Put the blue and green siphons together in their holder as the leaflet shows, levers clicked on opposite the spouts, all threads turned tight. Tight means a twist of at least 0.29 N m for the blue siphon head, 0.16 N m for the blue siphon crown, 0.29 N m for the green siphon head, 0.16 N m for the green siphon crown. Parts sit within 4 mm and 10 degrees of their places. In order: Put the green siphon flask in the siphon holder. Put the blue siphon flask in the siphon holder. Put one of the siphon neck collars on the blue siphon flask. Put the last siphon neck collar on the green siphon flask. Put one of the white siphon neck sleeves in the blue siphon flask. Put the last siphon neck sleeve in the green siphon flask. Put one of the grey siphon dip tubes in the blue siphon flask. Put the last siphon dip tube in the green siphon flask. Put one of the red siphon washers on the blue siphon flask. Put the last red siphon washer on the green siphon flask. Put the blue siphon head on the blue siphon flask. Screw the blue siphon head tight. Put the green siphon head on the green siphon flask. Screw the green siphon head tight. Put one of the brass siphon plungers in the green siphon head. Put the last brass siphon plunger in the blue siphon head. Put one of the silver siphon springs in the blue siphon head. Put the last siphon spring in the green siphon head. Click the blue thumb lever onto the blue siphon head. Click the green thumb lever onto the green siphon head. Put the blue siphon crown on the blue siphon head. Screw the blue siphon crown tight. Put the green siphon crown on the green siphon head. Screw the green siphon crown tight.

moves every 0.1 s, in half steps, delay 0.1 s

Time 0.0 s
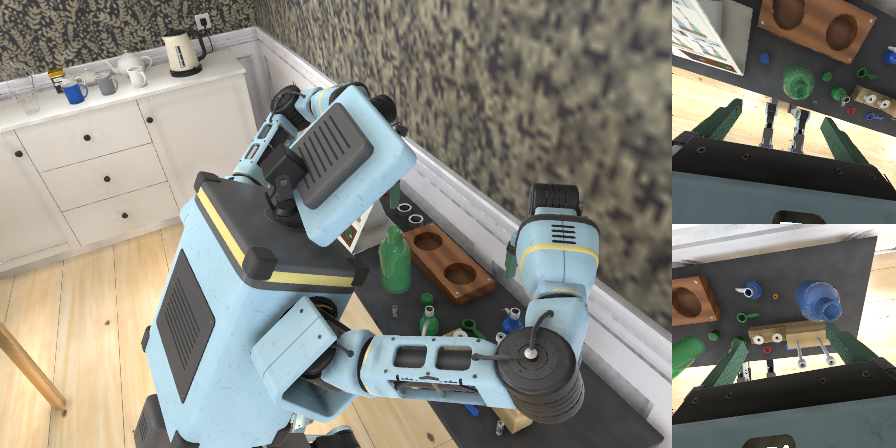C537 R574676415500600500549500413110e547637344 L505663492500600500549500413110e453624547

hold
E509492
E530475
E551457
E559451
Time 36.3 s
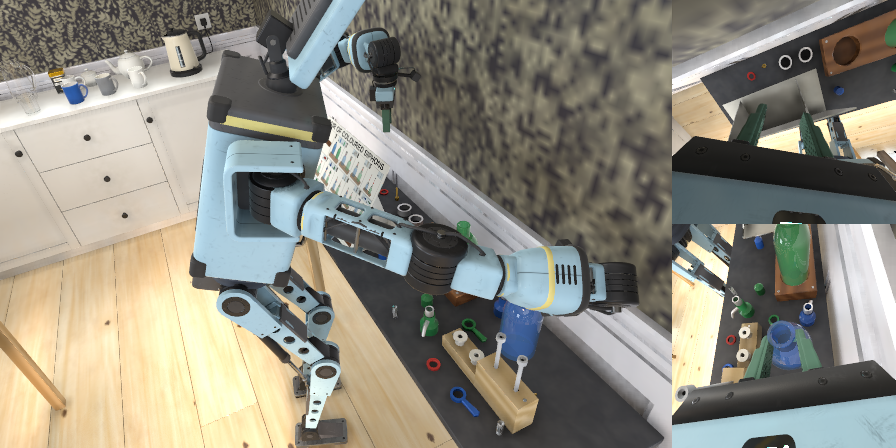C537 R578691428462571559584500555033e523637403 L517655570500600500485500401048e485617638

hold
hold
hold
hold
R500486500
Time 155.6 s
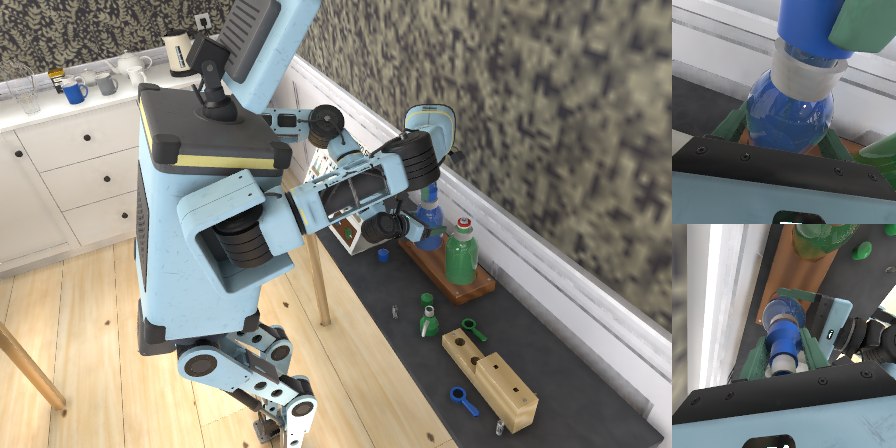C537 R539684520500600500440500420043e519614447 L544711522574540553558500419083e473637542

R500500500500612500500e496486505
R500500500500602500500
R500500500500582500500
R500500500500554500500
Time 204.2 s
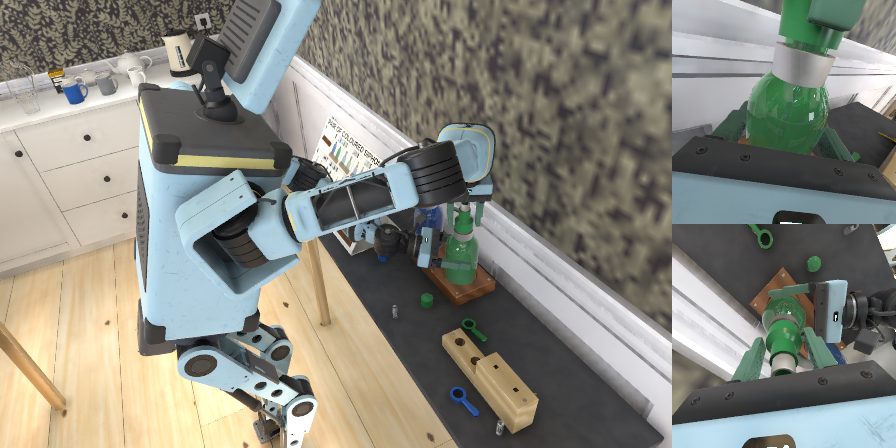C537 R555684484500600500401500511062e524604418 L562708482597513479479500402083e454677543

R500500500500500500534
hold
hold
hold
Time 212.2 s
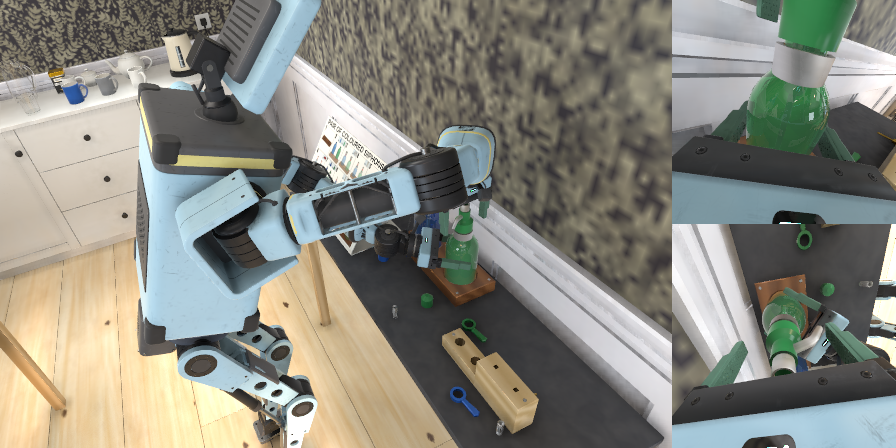C537 R555684484500600500417500444109e525607416 L562708482597513479479500402083e454677543

R500500500500382500500
R500500500500382500500
R500500500500384500500e503510499
R500498500500384500500
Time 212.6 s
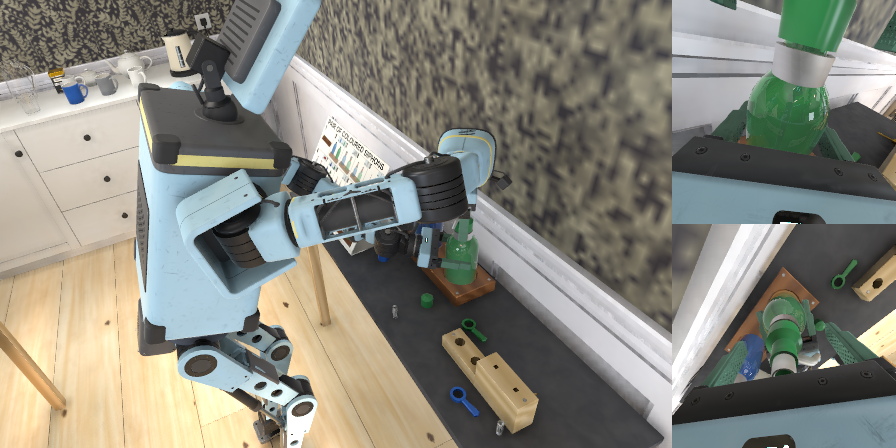C537 R555684484500600500488500401109e525610415 L562708482597513479479500402083e454677543

R500500500498384499500
R501500498498384499500e502510501
R500500500500386500500
R500500500500384500500e501506498
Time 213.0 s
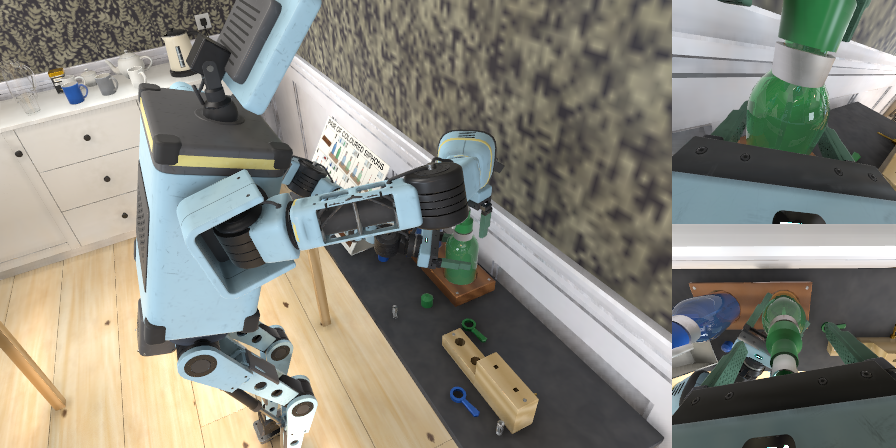C537 R555684484500600500568500427109e526612415 L562708482597513479479500402083e454677543

R500502500500384500500
R500500500500384500500e501506498
R500500500499384502500
R500500500498384499500
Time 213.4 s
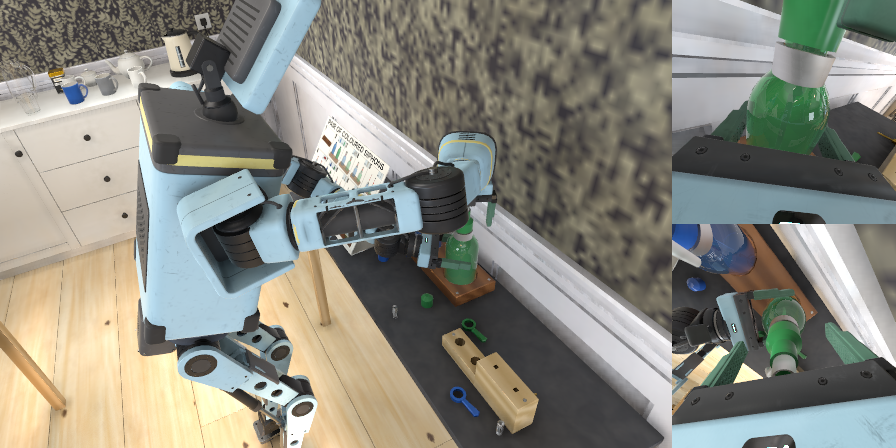C537 R555684484500600500600500504109e526614414 L562708482597513479479500402083e454677543

R500502500500384500500e501506498
R500500500500384500500
R500498500500384500500e500500500
R500500500500384500500
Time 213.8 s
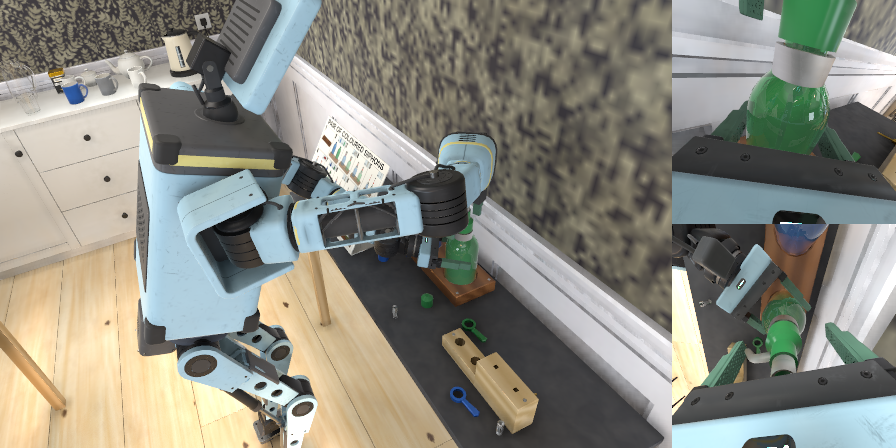C537 R555684484500600500562500579109e526616414 L562708482597514479479500402083e454677543

R500500500500384500500
R500502500500396500500
R500500500500418500500e500498500
R501500498500446500460
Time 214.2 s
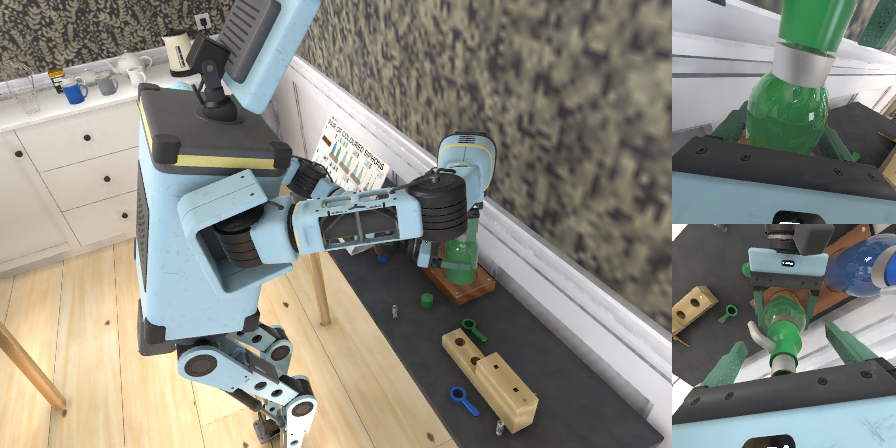C537 R555684484500600500483500599109e526618413 L562708482597513479479500402083e454677543

R500498500500474500460
R500500500500494500460
R500500500500500500460
R500500500500502500460
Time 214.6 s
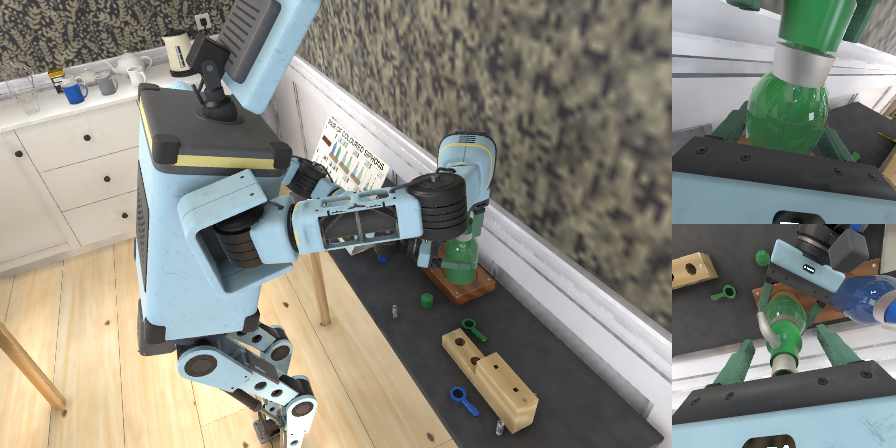C537 R555684484500600500459500591080e526617413 L562708482597513479479500402083e454677543

R500500500500502500460
R500500500500500500460
R500500500500500500490
R500500500500514500490
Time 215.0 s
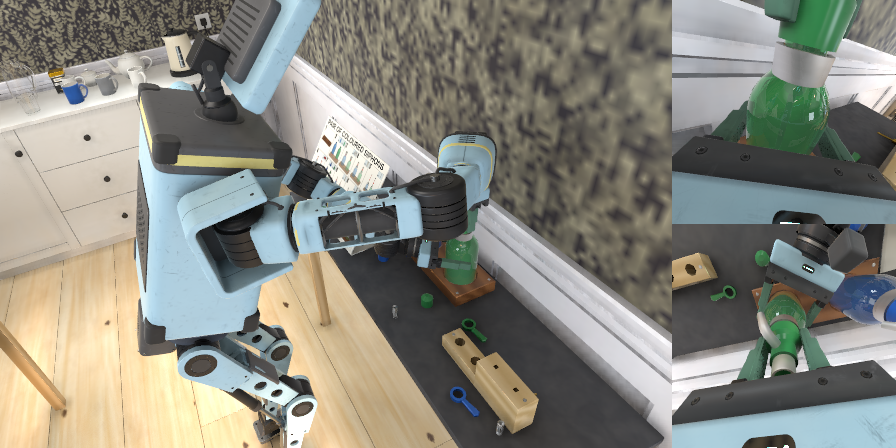C537 R555684484500600500460500591044e526617413 L562708482597513479479500402083e454677543

R500500500500540500490
R500500500500570500500
R500500500500596500500e499492502
R500500500500610500500
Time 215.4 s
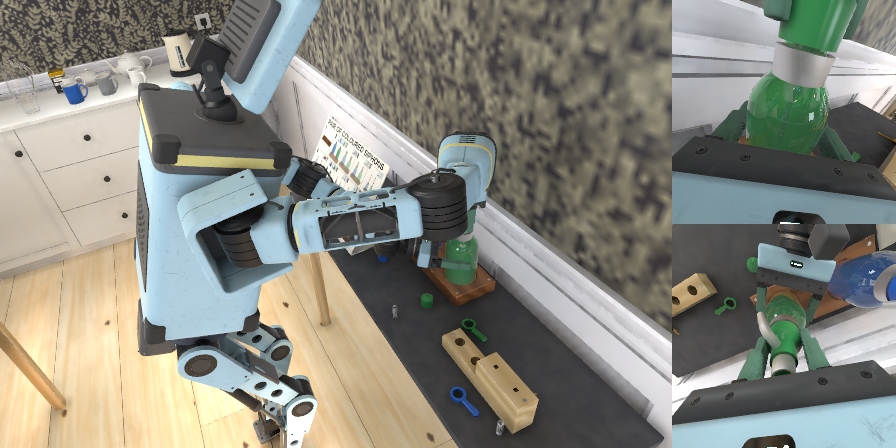C537 R555684484500600500487500599044e526617413 L562708482597513479479500402083e454677543

R500500500500614500500
R500500500501614498500e499490502
R500500500501614498500
R500500500500616500500
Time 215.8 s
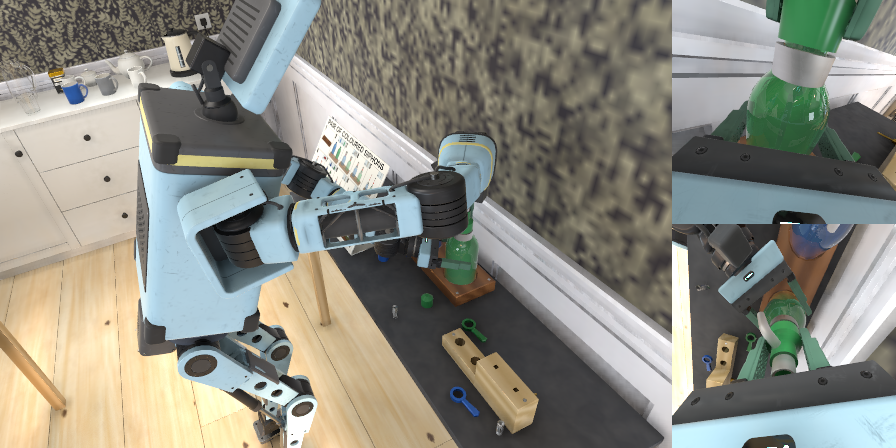C537 R555684484500600500564500577044e526616414 L562708482597513479479500402083e454677543

R500500500500618500500e499492502
R500500500500616500500
R500500500500616500500
R500500500501616498500e499490502
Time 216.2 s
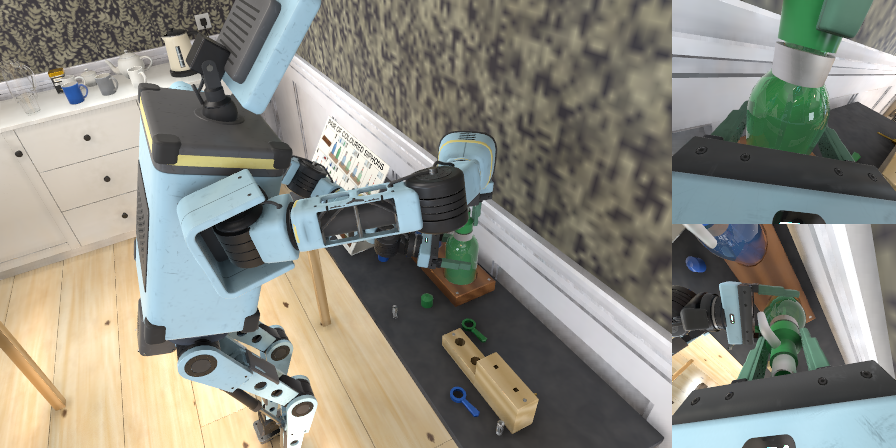C537 R555684484500600500600500501044e526614414 L562708482597513479479500402083e454677543

R500500500501616498500
R500500500500614500500e499488506
R500500500500614500500
R500500500500616500500e498488504
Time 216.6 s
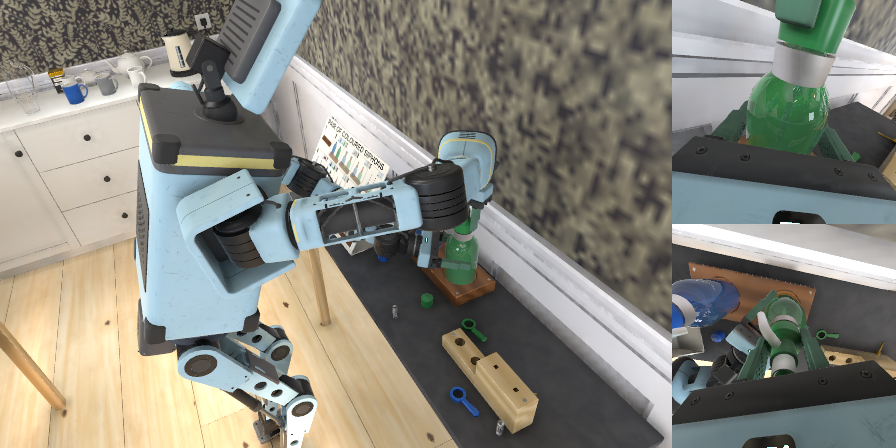C537 R555684484500600500566500425044e526612415 L562708482597513479479500402083e454677543

R500500500500616500500
R500500500500616500500e498490504
R500500500500614500500
R500500500500614500500e499486508
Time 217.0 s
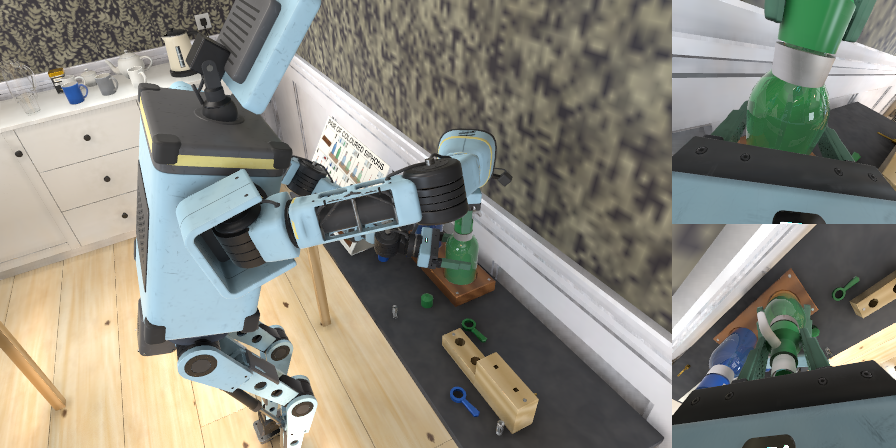C537 R555685484500600500486500401044e525610415 L562708482597513479479500402083e454677543

R500500500500616500500
R500500500500602500500
R500500500500576500500e498488505
R500500500500558500500
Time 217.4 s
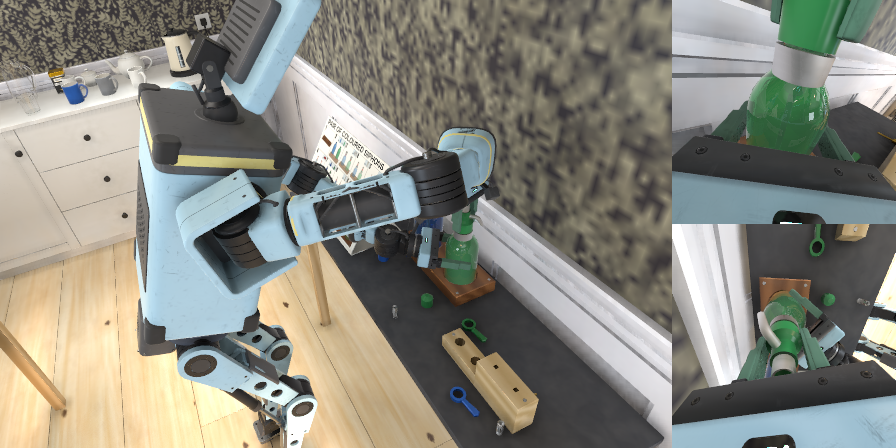C537 R555685484500600500418500443044e525608416 L562708482597514479479500402083e454677543

R500500500500552500500
R500500500500552500500
R500500500500552500500
R500500500500542500500
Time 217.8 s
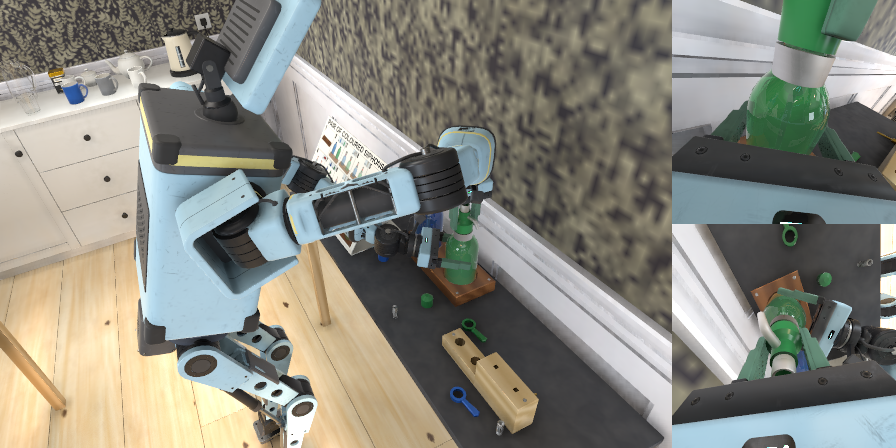C537 R555685484500600500402500479044e525606417 L562708482597514478478500402083e454677543

R500500500500524500500
hold
R500500500
hold
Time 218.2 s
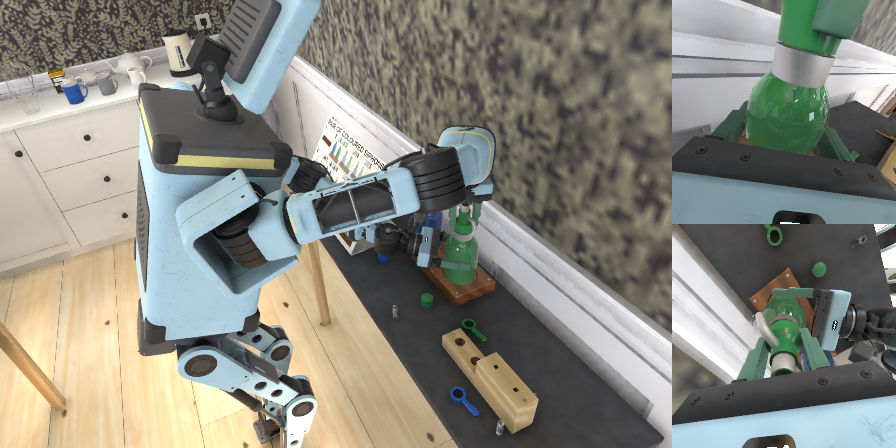C537 R555685484500600500400500496044e525606417 L562708482596514477477500403083e454677544

R500500500500504500519 L499500502500496500527
hold
hold
hold
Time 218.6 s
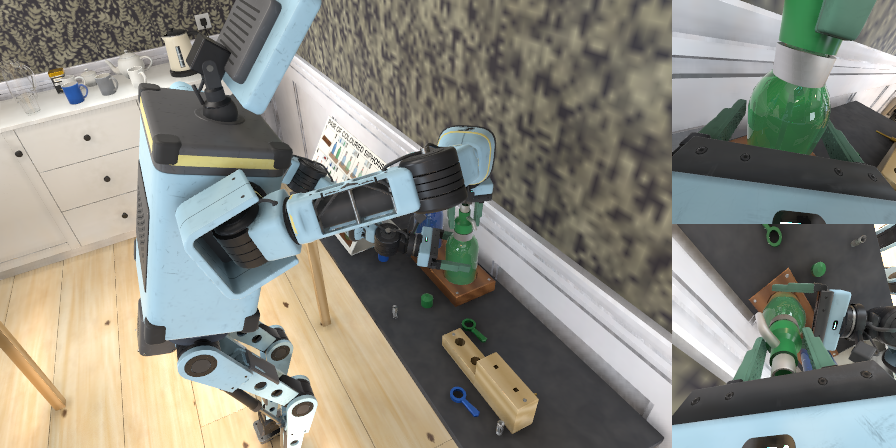C537 R555685484500600500400500497058e524606417 L562708482597514478478500403107e454677544

L500500500500498500500
hold
hold
R500484500e497484503 L486498503
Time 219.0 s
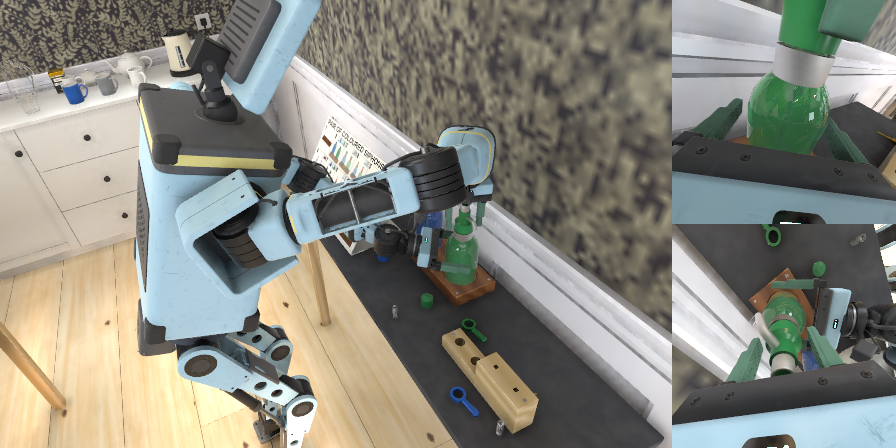C537 R555685484500600500400500498063e524606417 L561708482597514479479500402110e454677543

R500466500 L466496507
R499438502 L442492514
R500418500 L425490517e466512562
R502408495 L432488516e470508554
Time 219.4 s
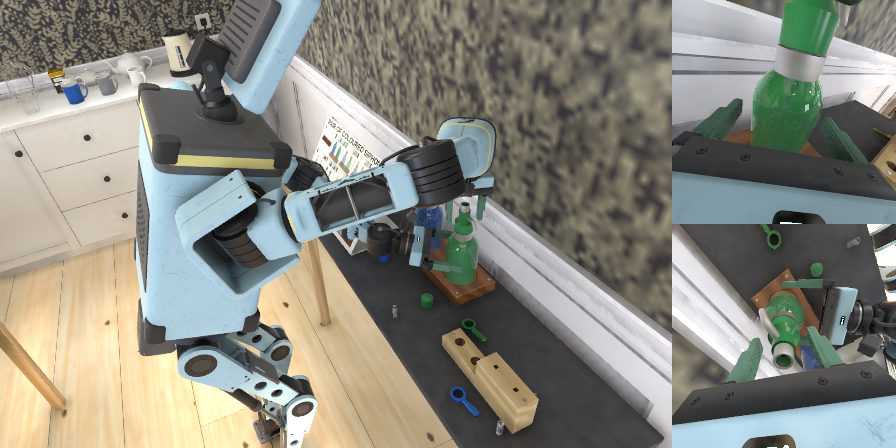C537 R555678484500600500400500498063e523602416 L555707484597514479479500402110e451679549

R504418482500496500500 L449486511500500500500e479504539
R512450453502482501500 L470472504501500507500e497488531
R520486426504468502463 L478452499503500514500e515468531
R524514416504458502500 L465452496505498528500e524452535
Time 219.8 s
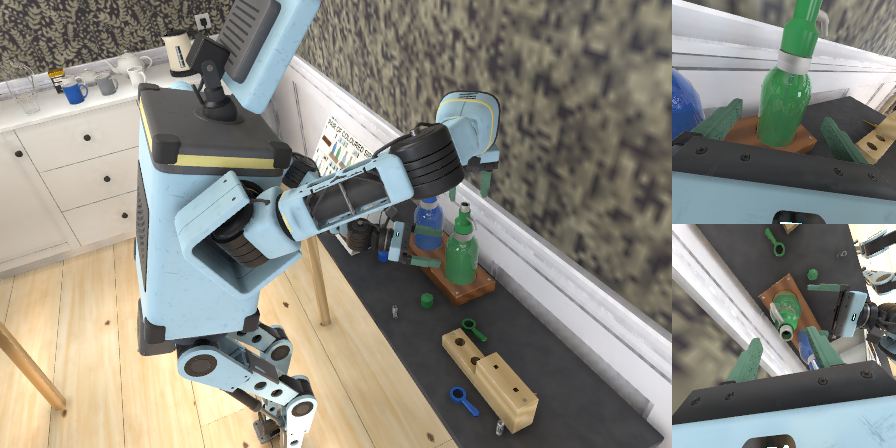C537 R556661480500600501400500492063e521595411 L543703486596516479479500402110e446679559

R520528419504454502500 L440462493510498542500e519458530
R518536418504450502500 L415478494512500551500e515468520
R521544413505444502500 L395498491513500560500
R522550409505440504500 L383512497515500566500
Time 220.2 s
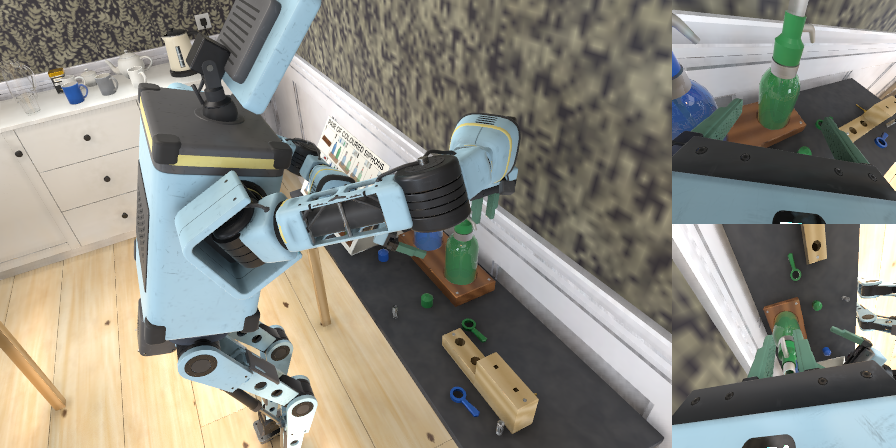C537 R561666462498600504408500460026e521600395 L531695485589543481479500402110e450670565

R523554407505438504500 L380520511517500566500e515476506
R520556409505438504500 L384522534515500566500e506476516
R520558409503438503500 L393520560514500567500e501466533
R520558410502440505500 L409518583514498567500e493462545
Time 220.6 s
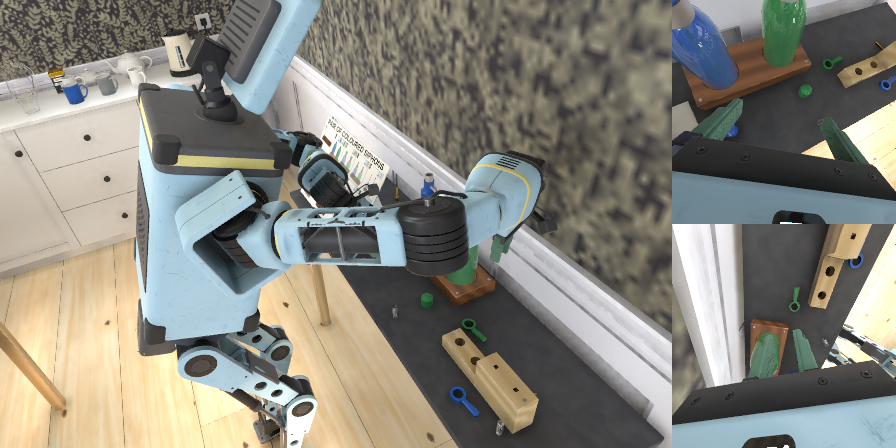C537 R566677442493600506435500424026e519609382 L505698487559580487479500402110e452666568

R519560412501440507500 L423516595515498566500e485468548
R519562412501438507500 L436512596515498561500e480476546
R519562412502438505500 L445510590511498551500e475482542
R520564415500440504500 L460506572507498534500
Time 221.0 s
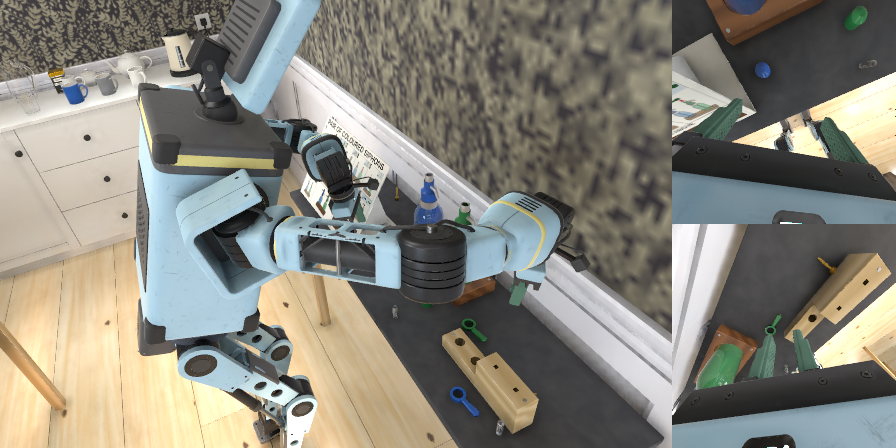C537 R570690423486599503475500403026e517616377 L488702506517599496478500402110e449659578

R519568417499440506500 L475504548504498517500
R517572420499438508500 L486502527503500508500
R516578424498440505500 L495502511501500503500
R514578438498452504500e509540524
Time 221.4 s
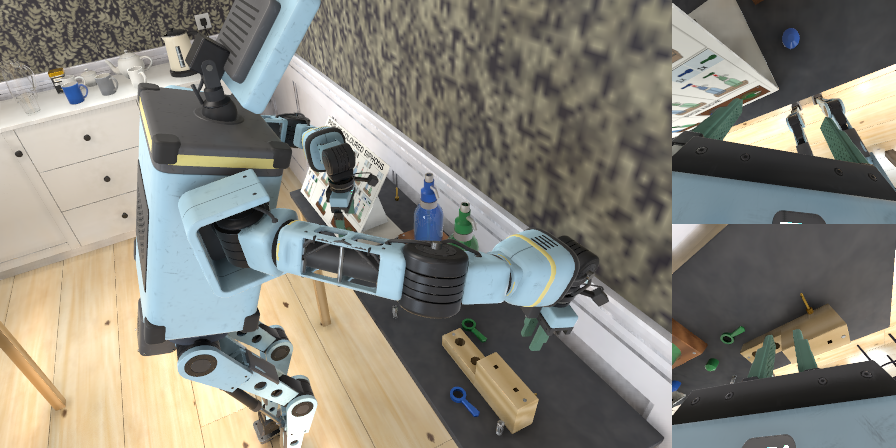C537 R575705405481598497520500402026e518625378 L481703517501600500479500402110e445657584

R510576456499470502500
R508562477498484499500
R504544491
R501524498
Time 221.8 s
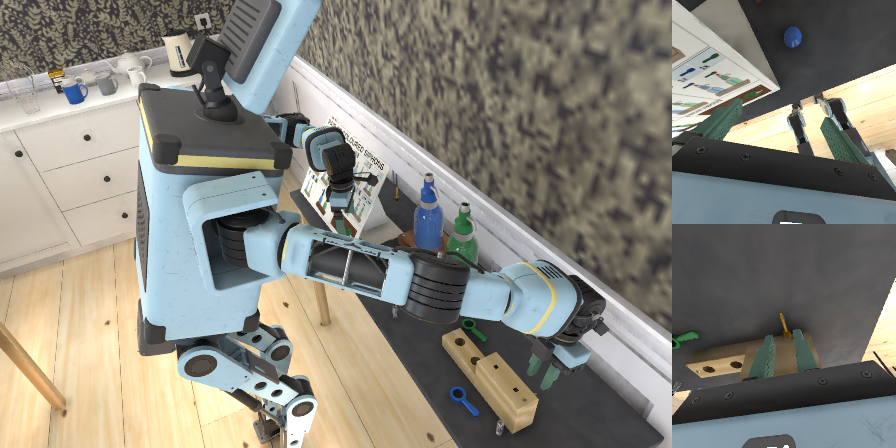C537 R577721396481598491544500410026e520634383 L481703517500600500479500402110e444657584

R500512500
hold
hold
R500500500
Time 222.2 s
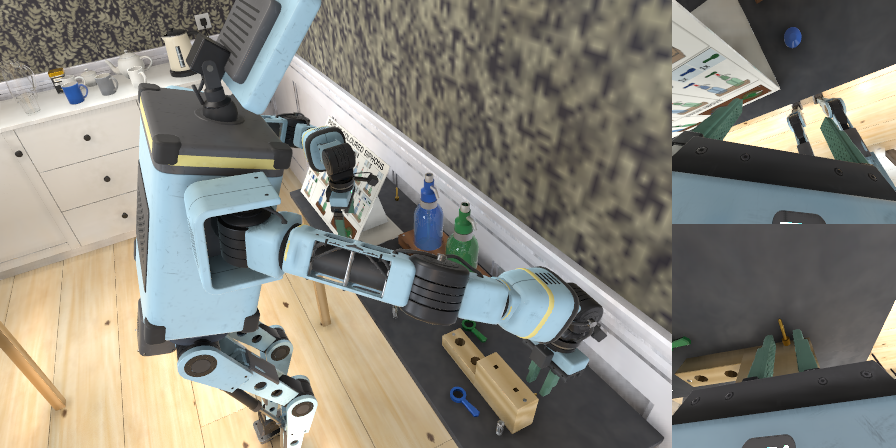C537 R577724395481598491544500410026e520637385 L481703517500600500479500402110e444657584

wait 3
R497510501501498498500
R494518499502496496500
R492526499502496495500
R494528499503498493500
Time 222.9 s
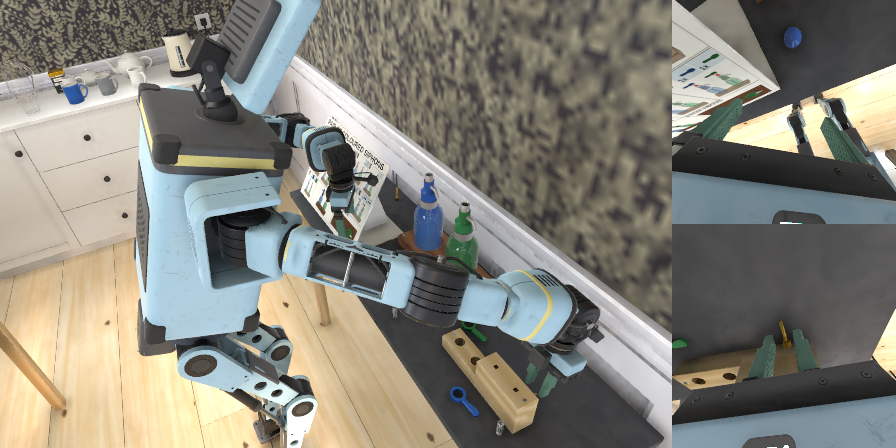C537 R577726396483598491545500411026e519637384 L481703517500600500479500402110e444657584

R496528500
R497522501
R499518502
R500516500
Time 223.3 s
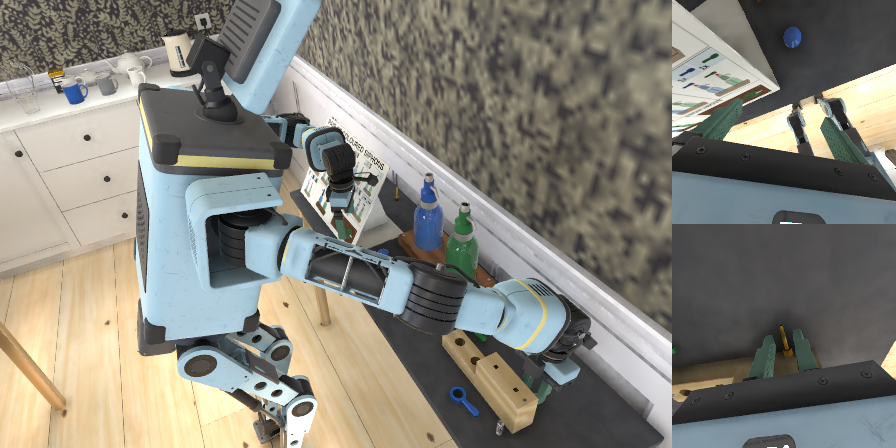C537 R576732395486599492546500411026e518639382 L481703517500600500479500402110e444657584

R502510501
R500506500500498500500
hold
hold
